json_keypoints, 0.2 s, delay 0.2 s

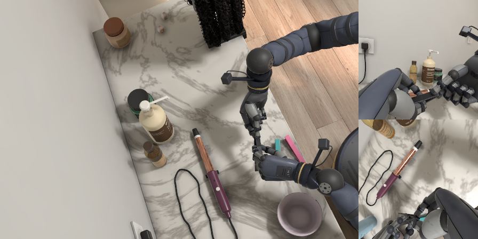R 550 -152 127, 13 92 -37, 35 -40 -85, 0, tips 16 39 122, 17 56 123, 7 44 64, -10 41 58, -22 40 52. L 560 -114 116, 20 -80 -57, -89 10 -45, 2, tips 16 -33 124, 16 -56 125, 6 -45 63, -10 -43 56, -22 -42 51. Camera 685 295 1338, 4 -44 -90, -93 32 -20
{"right": {"points": [533.8, -262.0, 172.5, 546.1, -148.0, 136.0, 553.0, -155.9, 119.0], "thumb": [16.3, 38.6, 122.0], "index": [16.7, 56.3, 122.8], "middle": [6.5, 44.0, 64.3], "ring": [-9.7, 41.1, 57.6], "little": [-21.5, 40.5, 52.1]}, "left": {"points": [535.9, -17.6, 183.7, 550.1, -112.5, 110.9, 569.7, -114.7, 120.8], "thumb": [15.8, -33.5, 123.9], "index": [16.3, -56.4, 125.5], "middle": [6.3, -44.8, 62.7], "ring": [-10.3, -43.1, 56.0], "little": [-21.9, -41.9, 50.9]}}

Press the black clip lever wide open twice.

{"right": {"points": [531.4, -260.2, 176.6, 545.3, -147.0, 137.9, 552.1, -155.4, 121.1], "thumb": [16.3, 42.6, 120.5], "index": [17.3, 52.4, 121.3], "middle": [6.5, 45.0, 62.9], "ring": [-9.7, 41.3, 57.4], "little": [-21.3, 40.6, 51.4]}, "left": {"points": [535.8, -17.1, 184.1, 551.1, -112.3, 111.9, 568.8, -114.2, 120.9], "thumb": [16.2, -41.1, 121.7], "index": [17.4, -49.2, 123.2], "middle": [6.2, -44.8, 62.6], "ring": [-10.7, -42.7, 55.5], "little": [-21.3, -41.0, 51.6]}}
